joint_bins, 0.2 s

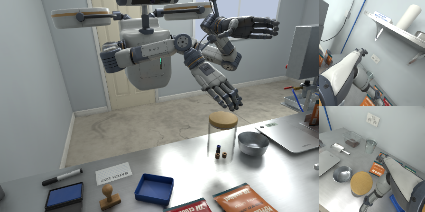R joints 91 8 -79 74 65 -66 65, 542 119 256, -6 32 -95, 98 17 0, 96, tips 15 -36 107, 21 129 108, 4 130 109, -13 130 105, -30 123 86. L joints 59 47 -25 129 17 -92 119, 524 216 461, 88 -40 -27, -45 -88 -15, 96, tips 15 36 107, 21 -129 108, 4 -129 109, -13 -130 106, -30 -122 87. Torso joints 681. Camera 1068 -239 526, -88 24 -42, 29 96 -6

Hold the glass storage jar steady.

128 127 128 126 129 127 127 255 128 128 128 128 128 128 128 128 128 128 128 128 128 128 128 96 141 142 138 133 155 134 255 128 128 128 128 128 128 128 128 128 128 128 128 128 128 128 128
